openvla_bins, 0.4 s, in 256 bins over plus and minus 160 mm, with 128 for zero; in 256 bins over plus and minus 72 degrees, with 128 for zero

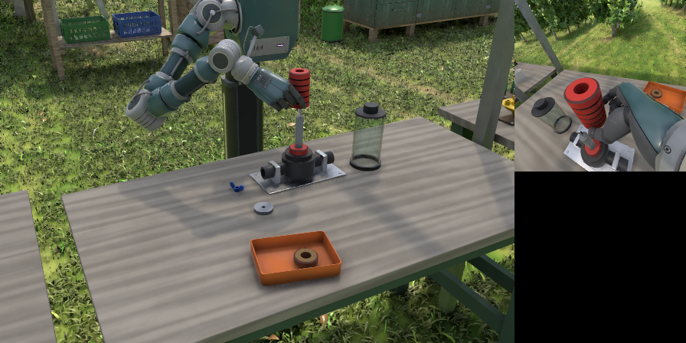R 102 -186 1376, 60 42 68, 56 38 -73, 31, tips 15 14 124, 15 75 126, 7 45 63, -10 43 56, -22 42 51. Base. Camera 738, -1 -88 -47

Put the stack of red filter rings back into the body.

132 118 154 128 128 128 41 128 128 128 128 128 128 128 128 128 128 128 128 128 128 128 128 128 128
